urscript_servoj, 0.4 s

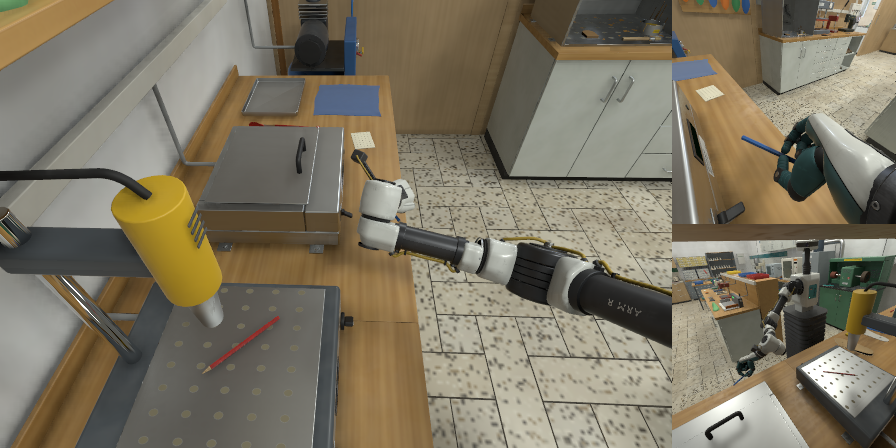R joints 18 51 73 -1 -98 136, 361 -731 93, 29 -45 -84, -82 -58 3, 0, tips 18 36 106, 19 55 107, 6 44 64, -10 42 57, -22 42 52. Torso joints 358. Camera 432 -49 718, 5 -69 -72, -100 -5 -2
servoj([0.3099, 0.8892, 1.2733, -0.0199, -1.7174, 2.3743])
rq_move(255)
set_thumb([0.018, 0.036, 0.106])
set_index([0.019, 0.055, 0.107])
set_middle([0.006, 0.044, 0.064])
set_ring([-0.010, 0.042, 0.057])
set_little([-0.022, 0.042, 0.052])
set_torso([0.358])

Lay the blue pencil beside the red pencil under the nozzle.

servoj([0.2834, 0.8003, 1.5543, -0.2304, -1.7957, 2.2771])
rq_move(254)
set_thumb([0.019, 0.043, 0.102])
set_index([0.020, 0.048, 0.104])
set_middle([0.006, 0.045, 0.063])
set_ring([-0.011, 0.043, 0.056])
set_little([-0.021, 0.042, 0.052])
